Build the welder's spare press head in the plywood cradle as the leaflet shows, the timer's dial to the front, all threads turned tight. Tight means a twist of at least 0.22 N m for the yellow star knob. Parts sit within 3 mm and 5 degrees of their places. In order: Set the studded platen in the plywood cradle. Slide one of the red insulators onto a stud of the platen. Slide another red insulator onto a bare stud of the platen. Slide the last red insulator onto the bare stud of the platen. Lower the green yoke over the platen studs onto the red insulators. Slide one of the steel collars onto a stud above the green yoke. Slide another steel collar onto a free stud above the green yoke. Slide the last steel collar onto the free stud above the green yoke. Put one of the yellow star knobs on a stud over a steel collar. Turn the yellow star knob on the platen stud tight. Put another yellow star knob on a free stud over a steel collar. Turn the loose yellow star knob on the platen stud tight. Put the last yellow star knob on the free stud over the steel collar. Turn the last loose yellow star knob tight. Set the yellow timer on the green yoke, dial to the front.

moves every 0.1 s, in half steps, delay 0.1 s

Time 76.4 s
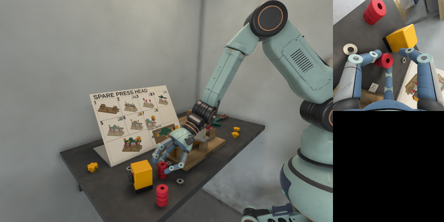C517 R496585374436564458426461555041t500473647i530517647m479513647e579469399

hold
hold
R500486500
R500470500
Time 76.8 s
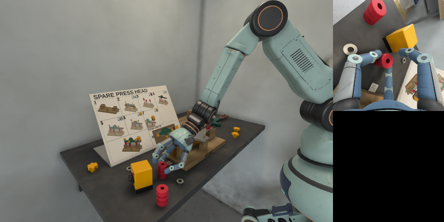C517 R496585374436564458426462555041t500473647i530517647m479513647e580468399

R504452502500502500500
R508438504500504500500
R516424510500510500500
R524416517499514498500
